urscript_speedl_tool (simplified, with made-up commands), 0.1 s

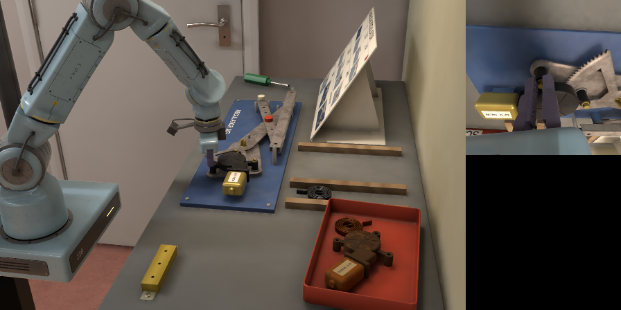R -85 675 1301, 1 100 0, -6 0 100, 8. Base. Camera 727, -2 46 89, 100 4 0

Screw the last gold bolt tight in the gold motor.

speedl(in_tool([-0.003, 0.007, 0.000, 0.06, 0.06, 1.02]), a=5)
rq_move(255)
set_base([0.000, 0.000, 0.00])
